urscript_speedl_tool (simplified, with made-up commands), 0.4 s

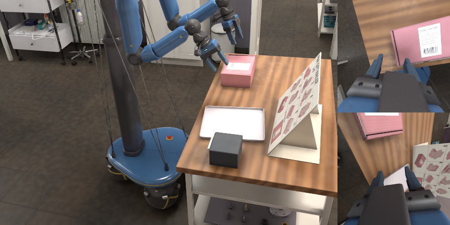R 181 820 1586, 54 83 -16, 79 -56 -24, 60. L 306 827 1893, 33 94 -10, -63 14 -77, 60. Base. Camera 990, -4 56 83, 100 8 0

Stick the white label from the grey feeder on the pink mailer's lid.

right: speedl(in_tool([0.000, 0.001, 0.001, 0.00, 0.00, 0.00]), a=5)
right: rq_move(92)
left: speedl(in_tool([-0.070, -0.171, -0.026, 0.10, 0.20, 0.23]), a=5)
left: rq_move(93)
set_base([0.000, 0.000, 0.000])
